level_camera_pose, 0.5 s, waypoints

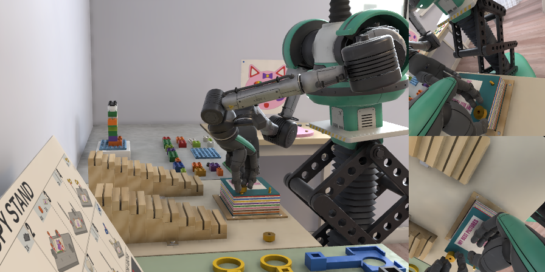R 100 296 1211, 1 35 -94, -6 94 35, 14, tips 15 32 124, 21 61 125, 4 62 125, -13 62 121, -28 64 110. L 95 313 1113, 0 100 -1, -56 -1 -83, 28, tips 17 -25 124, 24 -68 125, 5 -69 125, -10 -42 58, -22 -41 52. Base. Camera 391, 0 17 98, 100 -1 0
R525574553501535406494594535014t500500500i500500500m500500500r500500500l500500500 L524578528500600499444499417028t500500500i500500500m500500500r500500500l500500500 B500500500

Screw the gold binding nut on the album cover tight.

R525575553501534406494594534017t500501500m499507501 L524579528500600500541500409031t499501501i500499500m501499500r500501507l501501506
